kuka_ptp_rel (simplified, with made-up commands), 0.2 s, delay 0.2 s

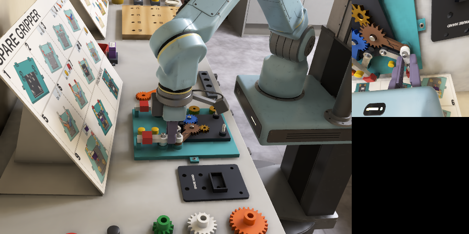R joints -43 44 5 73 -25 75 27, 489 441 894, 0 0 -100, -1 100 0, 13. Torso joints 416. Camera 583 1030 1337, -14 -82 -55, -99 12 7

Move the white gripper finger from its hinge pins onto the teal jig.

PTP_REL {A1 -0.05, A2 -0.63, A3 -0.09, A4 -0.92, A5 -0.51, A6 1.89, A7 -0.80}
GRIP(7.2)
